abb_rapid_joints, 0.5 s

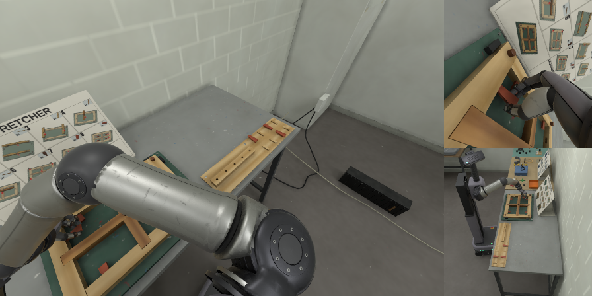R joints 112 -12 40 74 -89 -66 97, 556 37 33, -8 -28 -96, 94 -34 2, 16, tips 12 23 105, 20 51 105, 5 53 105, -9 36 47. Torso joints 776. Base. Head -56 48. Camera 95 -66 589, 37 -56 -74, -83 -56 0
MoveAbsJ [112.0,-11.7,39.5,73.8,-88.8,-66.1,96.9], vmax, fine, tool0;
g_MoveTo 16.4;
Set_thumb [12.4,22.9,104.7];
Set_index [19.6,51.2,105.2];
Set_middle [5.5,52.7,104.7];
Set_ring [-9.0,35.8,46.8];
Set_torso [776.0];
Set_base [0.0,0.0,0.0];
Set_head [-56.2,48.1];

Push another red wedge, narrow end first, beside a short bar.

MoveAbsJ [114.4,-5.7,39.2,83.6,-96.6,-54.6,111.3], vmax, fine, tool0;
g_MoveTo 1.9;
Set_thumb [12.9,30.7,103.2];
Set_index [19.1,47.8,104.2];
Set_middle [4.8,49.0,103.9];
Set_ring [-9.1,35.8,46.8];
Set_base [0.0,0.1,0.0];
